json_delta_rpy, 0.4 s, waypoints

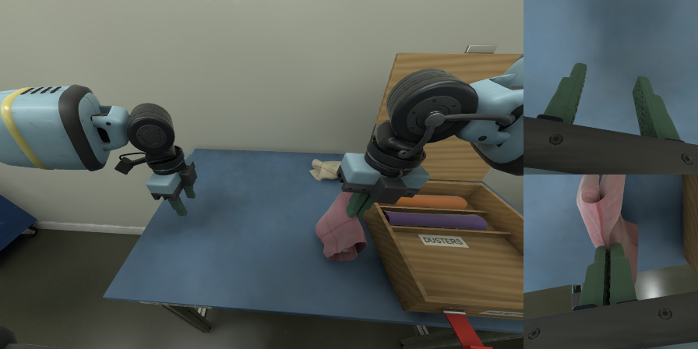R 433 -160 163, 0 4 -100, 0 -100 -4, 2. L 477 226 95, 0 -1 -100, 100 0 0, 46. Base. Head 5 42. Camera 207 7 450, 74 6 -67, 9 -100 0

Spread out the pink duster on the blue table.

{"right": {"position": {"x": -14.1, "y": -68.0, "z": -8.4}, "rotation": {"roll": 3.3, "pitch": 0.1, "yaw": 0.0}, "grip": 0.04}, "left": {"position": {"x": -0.2, "y": 1.2, "z": 0.6}, "rotation": {"roll": 0.1, "pitch": 0.0, "yaw": 0.0}}, "base": {"forward": -0.1, "left": -0.3, "turn_left": 0.0}, "head": {"pan": -0.1, "tilt": 0.0}}
